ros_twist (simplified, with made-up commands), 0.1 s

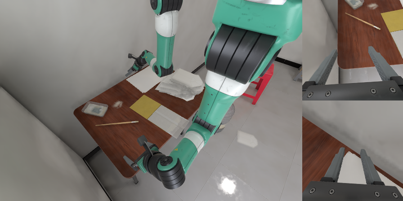R 169 -515 778, 57 -38 -73, -51 -86 5, 40. L 240 151 886, 34 -63 -69, -88 -48 0, 80. Base. Camera 225 391 1456, -17 -64 -75, -96 28 -2

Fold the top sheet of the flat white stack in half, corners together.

right_twist: {linear: {x: -0.152, y: -0.052, z: 0.010}, angular: {x: -0.01, y: -0.07, z: -0.68}}
right_gripper: {position: 0.040}
left_twist: {linear: {x: 0.000, y: 0.000, z: 0.000}, angular: {x: 0.00, y: 0.00, z: 0.00}}
left_gripper: {position: 0.080}
cmd_vel: {linear: {x: 0.000, y: 0.000}, angular: {z: 0.00}}
